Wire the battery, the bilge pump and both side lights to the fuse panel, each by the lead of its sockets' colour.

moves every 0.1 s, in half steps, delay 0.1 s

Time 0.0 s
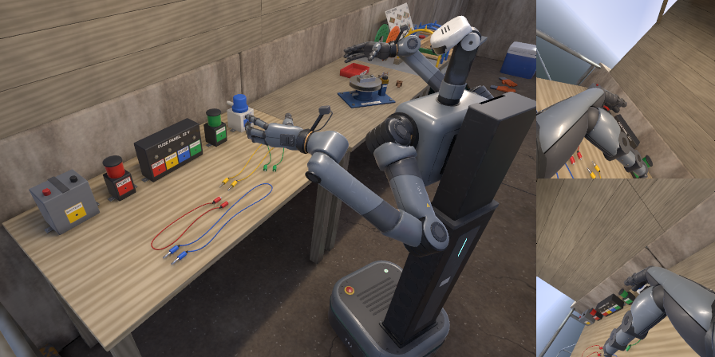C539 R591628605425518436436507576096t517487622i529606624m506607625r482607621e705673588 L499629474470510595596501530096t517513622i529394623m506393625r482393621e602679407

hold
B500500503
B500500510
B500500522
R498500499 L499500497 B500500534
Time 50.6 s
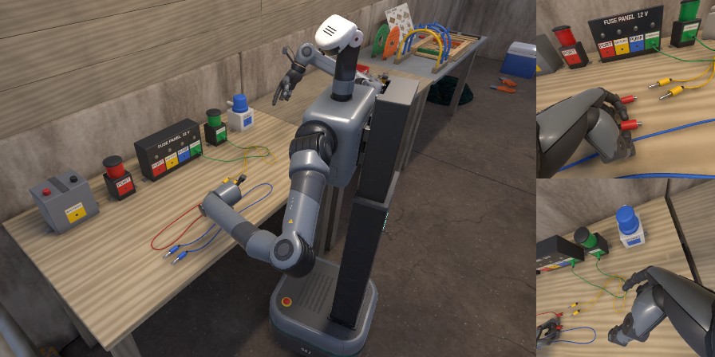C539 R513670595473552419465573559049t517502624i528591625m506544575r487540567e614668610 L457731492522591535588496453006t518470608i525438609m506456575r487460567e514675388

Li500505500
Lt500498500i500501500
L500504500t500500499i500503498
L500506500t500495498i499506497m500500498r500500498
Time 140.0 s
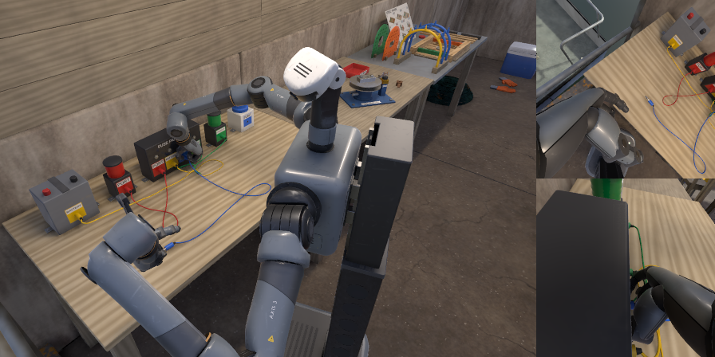C539 R413722557454588511583538542014t515525607i526569609m506543570r487542561e494639543 L435671396539552576567427516048t517498624i528410625m506456575r487460566e493676318

Rt502500500i500499500m500501504r500499504
Rr500499503
Rt502500500
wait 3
R508492494t502499501
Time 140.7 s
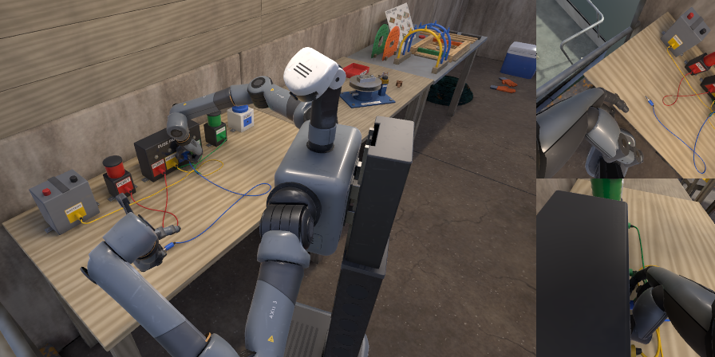C539 R413722557454588511583538542014t517525607i526568609m506544574r487540566e494639543 L435671396539552576567427516048t517498624i528410625m506456575r487460566e493676318

R515482486
R523472470
R529466453500498500500t499500500
R532462433504484501500t499504499i500497499
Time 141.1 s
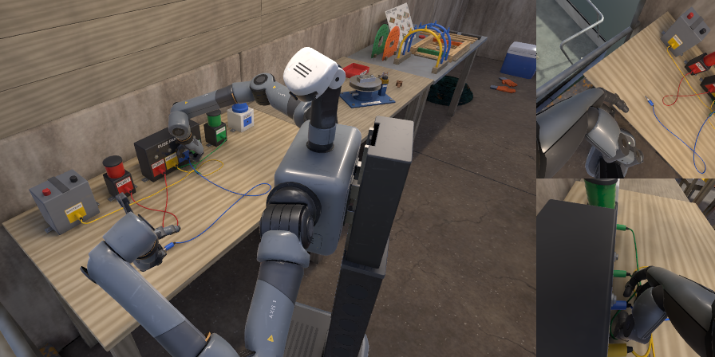C539 R416718554454588511583538542015t518525608i526568609m506544574r487540566e497636545 L435671396539552576567427516048t517498624i528410625m506456575r487460566e493676318

R530464419509468503500t499502499i500499500
R527468410513460506500t500504499i500497499
R522472406514458507500t500499500i500501501
R519478403514458507500
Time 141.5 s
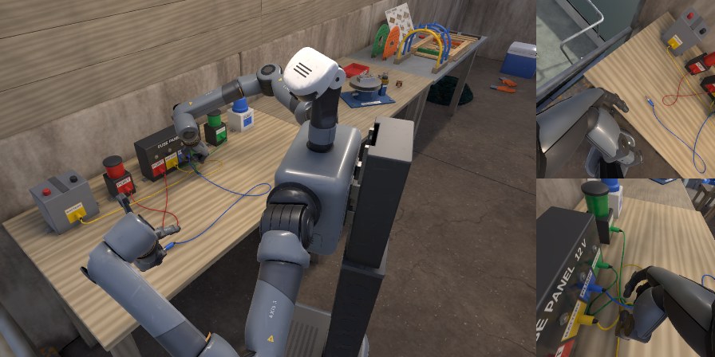C539 R423710537449586507571537559011t517527607i526566608m506544574r487540566e503629548 L435671396539552576567427516048t517498624i528410625m506456575r487460566e493676318

R515484402513456506500
R511488400513456506500
R510490400513456506500
R508492399514456507500e467484474
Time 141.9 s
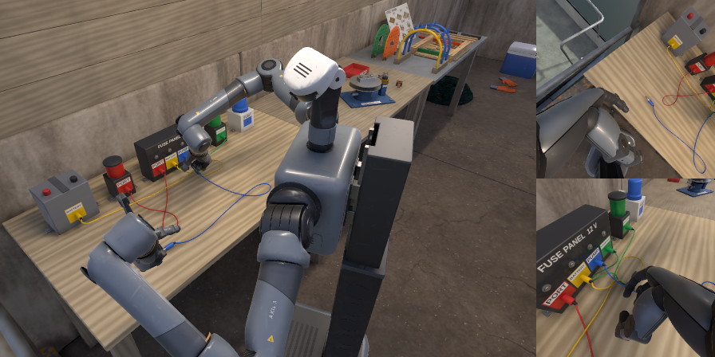C539 R426706516444583498546533582013t517526607i526567609m506544574r487540566e501624547 L435671396539552576567427516048t517498624i528410625m506456575r487460566e493676318

R508494399514456507500e461486467
R504498398513456506500e456492461
R504502398511456504500
R501504399509456503500
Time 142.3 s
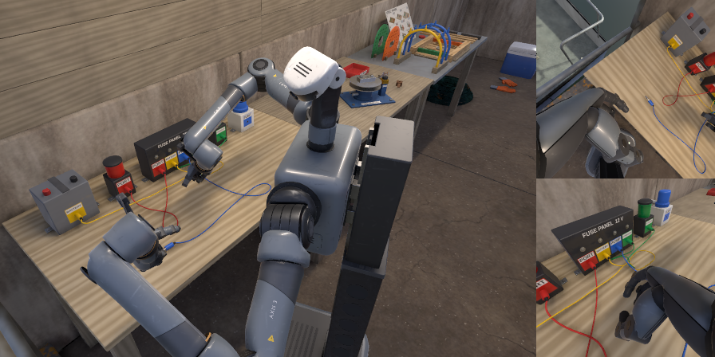C539 R428705494442580487515526595013t517526607i526567609m506544574r487540566e493622540 L435671396539552576567427516048t517498624i528410625m506456575r487460566e493676318

R499508400509456503500
R499512400509454503500
R498516402509454505500
R498522408509458505500
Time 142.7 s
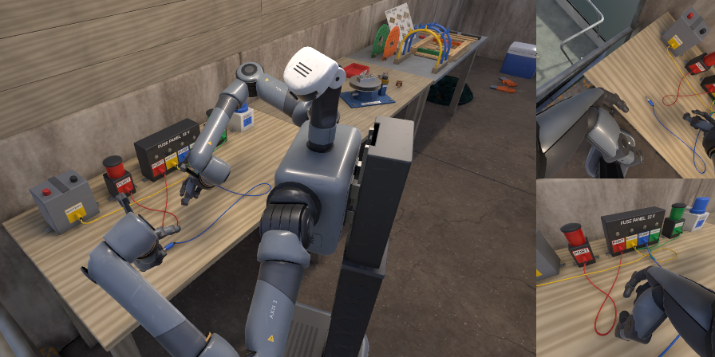C539 R428707472446580474482518597013t517526607i526567609m506544574r487540566e484623530 L435671396539553576567427516048t517498624i528410625m506456575r487460566e493676318

R497528418509462503500
R497532435508468503500
R497534453505474504500
R499530472503480503500
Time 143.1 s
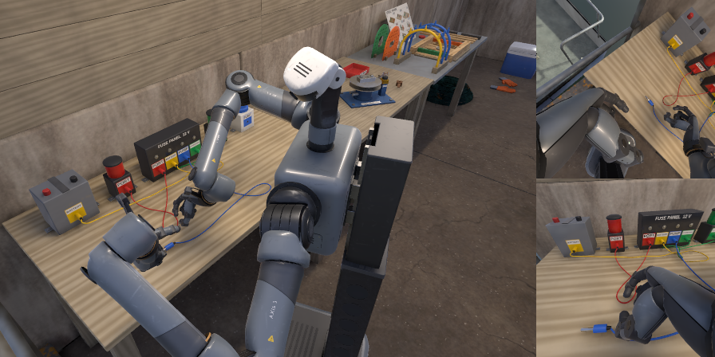C539 R427712454452581465455511588013t517526607i526567609m506544574r487540566e477626520 L435671396539553576567427516048t517498624i528410625m506456575r487460566e493676318

R500524489504486501500
R499514497
R500504500500498500500
hold
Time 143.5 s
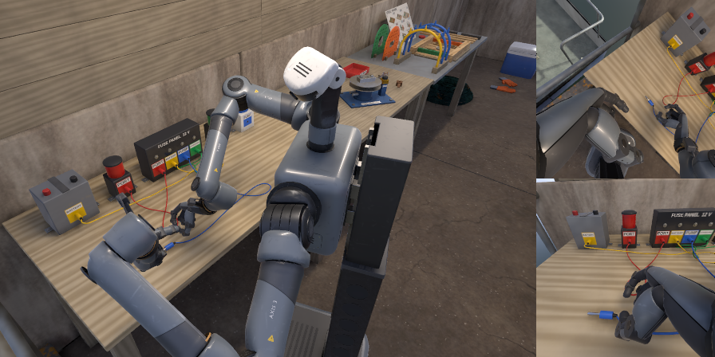C539 R427717450455581462445508583013t517526607i526567609m506544574r487540566e475628517 L435671396539553576567427516048t517498624i528410625m506456575r487460566e493676318

hold
hold
R491510490504500495500
R481520483510500491500
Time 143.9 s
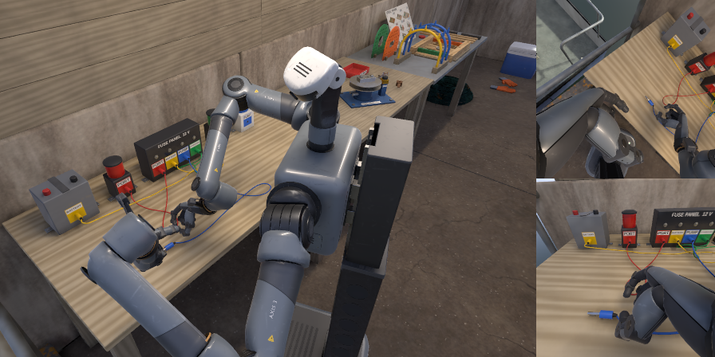C539 R427718450456581462445509583013t517526607i526567609m506544574r487540566e475628518 L435671396539552576567427516048t517498624i528410625m506456575r487460566e493676318

R473530474515500486500
R470536471519502483500
R476536477513502486500
R486534485510500491500
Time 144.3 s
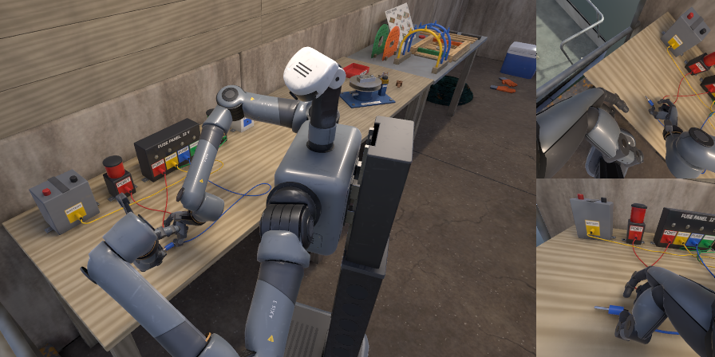C539 R422725444464589472446505584013t517526607i526567609m506544574r487540566e471633508 L435671396539552576567427516048t517498624i528410625m506456575r487460566e493676318

R494528494
R498520499
R500510500500500500500
hold
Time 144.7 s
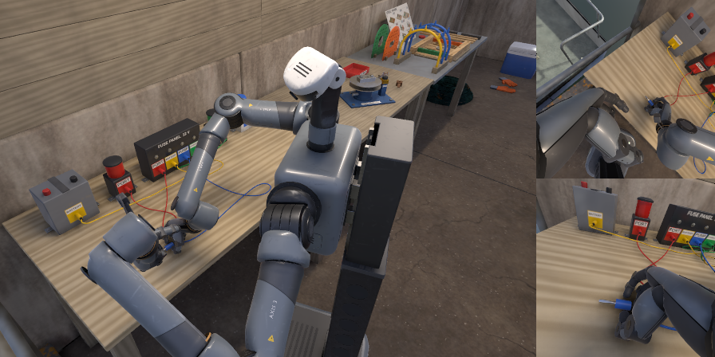C539 R421730443467591475446504584013t517526607i526567609m506544574r487540566e469637504 L435671396539553576567427516048t517498624i528410625m506456575r487460566e493676318

R500500500
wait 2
R499504502
R500506500t500503500i500497500
Rt500505500i500495500
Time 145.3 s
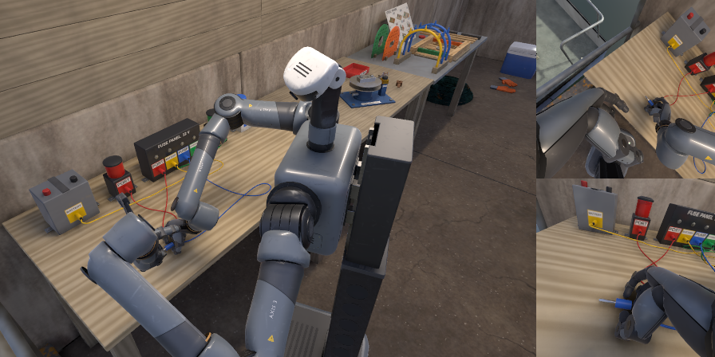C539 R420731443467591475446504584013t517526607i526567609m506544574r487540566e469637503 L435671396539552576567427516048t517498624i528410625m506456575r487460566e493676318

R500502500i500495500
Ri500495499
Ri500495499
Ri499495500
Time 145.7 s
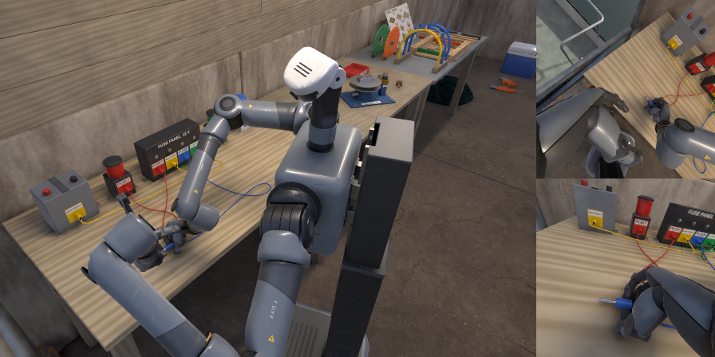C539 R421731443467591475446504584006t518530607i525562609m506544574r487540566e469638503 L435671396539552576567427516048t517498624i528410625m506456575r487460566e493676318

Rt499502500i500501500
R499504502t500501500i500498499
R499506502t500504498i499495497m500500497r500500497
R499508502t500507497i499491495
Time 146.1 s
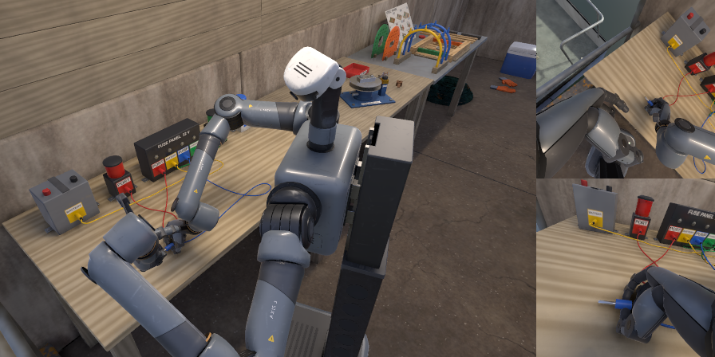C539 R421731443467591475446504584005t518531607i525560609m506544574r487540566e469638503 L435671396539552576567427516048t517498624i528410625m506456575r487460566e493676318

Rm500500497r500500497
Rt500508498i499492497m500500497r500500497
Rm500500497r500500497
Rm500500497r500500497
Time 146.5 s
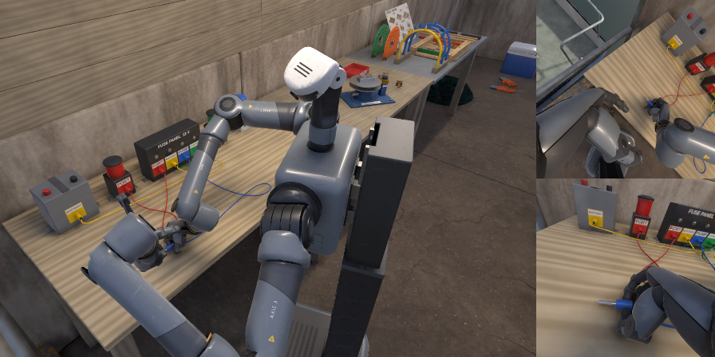C539 R421731443467591475446504584003t518531606i525557608m506544571r487540563e469638503 L435671396539552576567427516048t517498624i528410625m506456575r487460566e493676318

Rm500500497r500500497
hold
Rm500500497r500501498
R501506504t501510497i499491495m500500497
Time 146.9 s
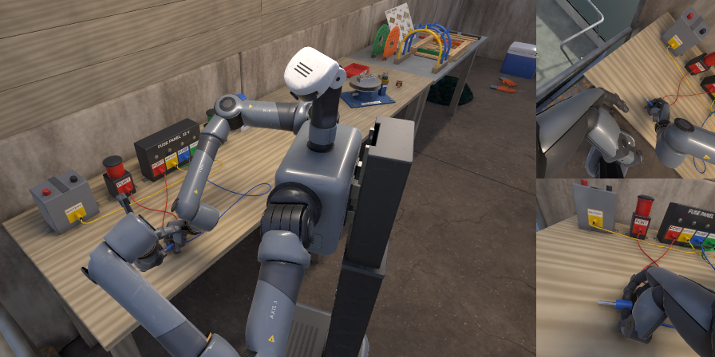C539 R421731443467591475446504584003t518531606i525557608m506544567r487540559e469638503 L435671396539552576567427516048t517498624i528410625m506456575r487460566e493676318

R504498514t502516494i499487492m500501498r500501499
R510486527t502516493i499486491m500501498r500501499
R518474545498502499500t503517493i499485491r500501499
R529468563498506499500t503513495i499488494r500501499
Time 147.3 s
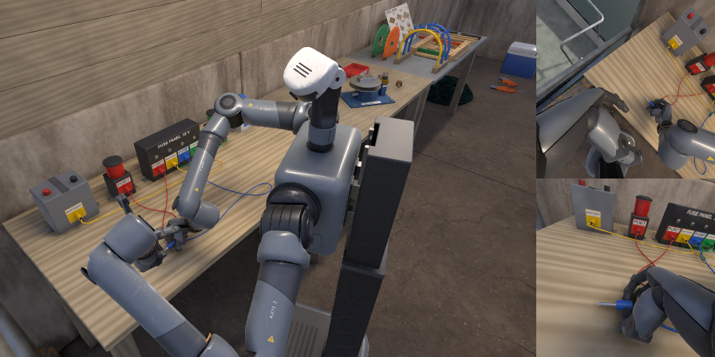C539 R421730446467591475447504584002t516532607i525557608m506545564r487542557e470636506 L434671396539552576567427516048t517498624i528410625m506456575r487460566e493676318

R541468584494516500500t503508497i499492496m500500499r500501499
R547470601491526501500
R550476611490530499500t504511496i499490495
R552480613488530498500t504513495i499489494
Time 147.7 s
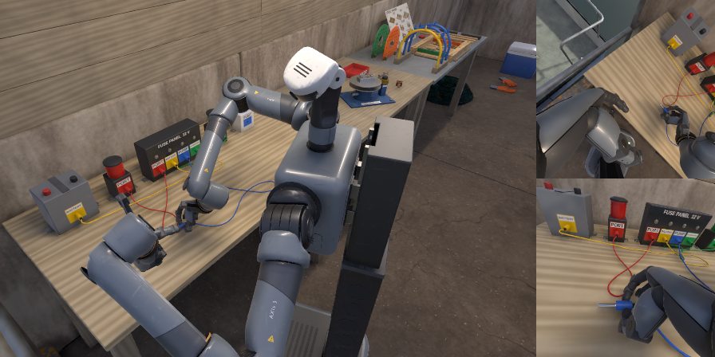C539 R429723463464590475456508590002t516532607i525556609m506545563r486543556e477629521 L435671396539552576567427516048t517498624i528410625m506456575r487460566e493676318

R554484614488530498500t504515493i499487492m500500501
R554486614490530499500t504516492i499486491
R554488614490530499500t505517491i499484490
R552490611489530500500
